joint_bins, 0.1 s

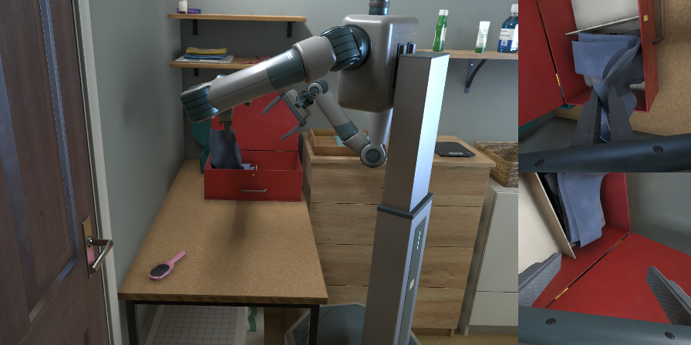R joints -2 -6 -23 141 -17 -93 -83, 508 -100 1082, 74 6 -67, 67 6 74, 128. L joints 61 42 -76 113 61 -64 -76, 599 98 1058, 28 -41 -87, -49 72 -49, 11. Torso joints 928. Base. Camera -532 1492 1548, 54 -77 -34, -81 -58 2

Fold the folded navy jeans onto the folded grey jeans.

128 128 128 128 128 128 128 254 130 124 126 124 128 124 128 6 128 128 128 128
